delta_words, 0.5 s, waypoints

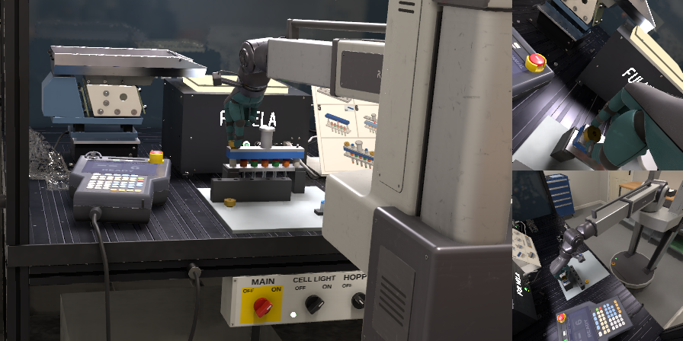R -26 380 1852, 0 100 0, -28 0 96, 3, tips 11 31 122, 18 63 122, 6 35 81, -9 30 75, -17 32 65. Base. Camera 509, 1 23 97, 100 -6 0

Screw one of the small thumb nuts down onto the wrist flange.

R right 0 cw 1 tipright 1 open 8t498497500i503506500m500500500r500500500l500500499
